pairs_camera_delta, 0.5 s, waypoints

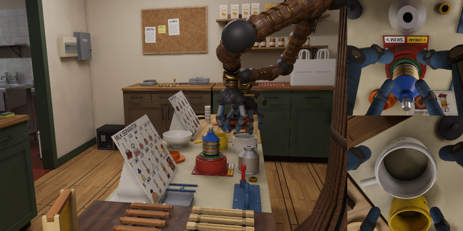R 389 67 1827, 3 98 19, -99 6 -13, 147, tips 0 -83 179, 83 0 179, 0 84 179, -83 0 179. L 264 49 1529, 2 98 19, 55 15 -82, 59, tips 0 39 179, 40 0 179, 0 -39 179, -40 0 179. Base. Camera 1337, -3 -98 -19

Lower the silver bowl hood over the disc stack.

R: position x=+0 y=+0 z=+0 grip=+1 thumb thumb_x=+0 thumb_y=+1 thumb_z=+0 index index_x=+0 index_y=+0 index_z=+0 middle middle_x=+0 middle_y=+0 middle_z=+0 ring ring_x=+0 ring_y=+0 ring_z=+0 | L: position x=+78 y=+38 z=-8 rotation rx=+0.0 ry=-0.3 rz=-0.4 thumb thumb_x=+0 thumb_y=+0 thumb_z=+0 index index_x=+0 index_y=+0 index_z=+0 middle middle_x=+0 middle_y=+0 middle_z=+0 ring ring_x=+0 ring_y=+0 ring_z=+0 | base forward=+0 left=+0 turn_left=+0.0
